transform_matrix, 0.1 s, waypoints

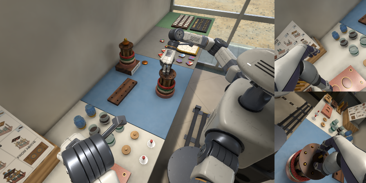R 462 -187 193, -2 0 -100, -10 99 1, 23, tips 15 27 124, 24 66 126, 5 65 125, -10 42 56, -22 41 51. L 411 471 329, 0 0 -100, -100 0 0, 96, tips 15 12 123, 21 -106 124, 4 -106 125, -13 -107 122, -28 -104 102. Base. Camera 181 495 792, 42 -53 -74, -80 -60 -3
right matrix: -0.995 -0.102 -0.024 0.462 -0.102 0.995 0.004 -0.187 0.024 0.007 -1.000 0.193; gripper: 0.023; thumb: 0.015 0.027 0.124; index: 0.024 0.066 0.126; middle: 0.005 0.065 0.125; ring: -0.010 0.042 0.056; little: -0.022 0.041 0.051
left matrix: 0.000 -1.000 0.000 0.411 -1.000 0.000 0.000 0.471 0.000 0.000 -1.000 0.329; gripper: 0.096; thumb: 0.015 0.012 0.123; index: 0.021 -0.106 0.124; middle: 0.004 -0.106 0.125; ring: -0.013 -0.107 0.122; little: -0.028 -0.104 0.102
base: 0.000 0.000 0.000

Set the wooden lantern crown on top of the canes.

right matrix: -0.995 -0.101 -0.025 0.463 -0.102 0.995 0.005 -0.186 0.024 0.007 -1.000 0.183; gripper: 0.009; thumb: 0.018 0.057 0.113; index: 0.021 0.047 0.120; middle: 0.005 0.051 0.119; ring: -0.011 0.042 0.056; little: -0.021 0.041 0.051
left matrix: -0.001 -1.000 0.000 0.411 -1.000 0.001 0.000 0.471 0.000 0.000 -1.000 0.329
